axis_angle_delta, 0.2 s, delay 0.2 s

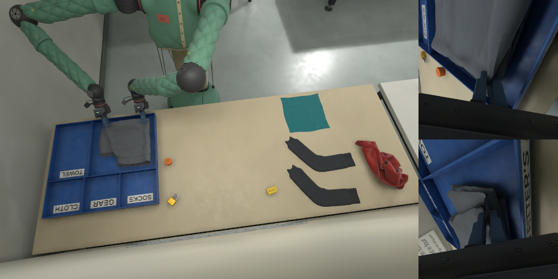R 635 -398 50, 63 13 -77, -75 -15 -64, 9. L 590 -176 51, 63 12 -76, -75 -15 -65, 8. Base. Camera 1161 293 1237, -37 -5 -93, -8 100 -2

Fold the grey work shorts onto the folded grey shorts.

right position: 0.1 -0.1 0.0; rotation: -0.31 -0.59 -0.75 0.1; gripper: 3.4
left position: 0.0 0.0 -0.1; rotation: 0.55 0.81 0.17 0.2; gripper: 3.4
base: 0.0 0.0 0.0
